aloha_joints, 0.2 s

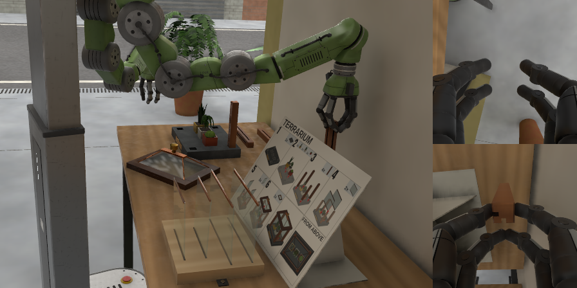R joints 28 33 55 30 109 161 94, 566 -460 248, 0 0 -100, 97 -24 0, 18, tips 18 -18 146, 18 16 146, -18 5 145, -18 -5 145. L joints 46 1 38 76 114 155 -19, 381 505 78, 0 0 -100, -5 100 0, 33, tips 18 25 146, 18 -24 147, -18 -24 147, -18 25 147. Torso joints 720. Base. Camera -373 -1434 672, 46 81 -36, 88 -47 6
[0.803, 0.026, 0.661, 1.328, 1.986, 2.711, -0.340, 0.27, 0.018, 0.025, 0.146, 0.018, -0.024, 0.147, -0.018, -0.024, 0.147, -0.018, 0.025, 0.147, 0.495, 0.572, 0.952, 0.525, 1.901, 2.801, 1.647, 0.14, 0.018, -0.018, 0.146, 0.018, 0.016, 0.146, -0.018, 0.005, 0.145, -0.018, -0.005, 0.145, 0.720, 0.000, 0.000, 0.000]

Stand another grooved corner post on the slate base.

[0.803, 0.026, 0.660, 1.328, 1.987, 2.710, -0.339, 0.27, 0.018, 0.026, 0.147, 0.018, -0.025, 0.147, -0.018, -0.025, 0.147, -0.018, 0.025, 0.147, 0.412, 0.505, 1.088, 0.469, 1.849, 2.857, 1.592, 0.02, 0.019, 0.013, 0.129, 0.018, -0.026, 0.118, -0.018, -0.034, 0.115, -0.018, 0.035, 0.114, 0.720, 0.000, 0.000, 0.000]
